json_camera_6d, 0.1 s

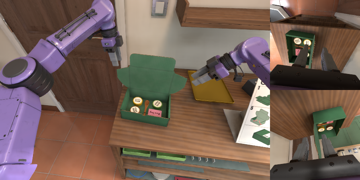R 277 -50 602, -63 43 65, -23 69 -68, 38. L -87 -141 631, 14 71 69, 22 -70 68, 38. Base. Head 12 46. Camera 601, 0 -70 -72
{"right": {"position": [0.277, -0.050, 0.602], "rotation": [0.745, 0.575, 0.336, -0.228, 0.695, -0.682], "gripper": 0.038}, "left": {"position": [-0.087, -0.141, 0.631], "rotation": [-0.964, -0.059, 0.258, 0.224, -0.699, 0.680], "gripper": 0.038}, "base": [0.000, 0.000, 0.000], "head": [0.208, 0.802]}

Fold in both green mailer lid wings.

{"right": {"position": [0.267, -0.047, 0.611], "rotation": [0.747, 0.565, 0.350, -0.220, 0.707, -0.672], "gripper": 0.038}, "left": {"position": [-0.090, -0.132, 0.638], "rotation": [-0.966, -0.055, 0.251, 0.215, -0.706, 0.675], "gripper": 0.038}, "base": [0.000, 0.000, 0.000], "head": [0.206, 0.802]}
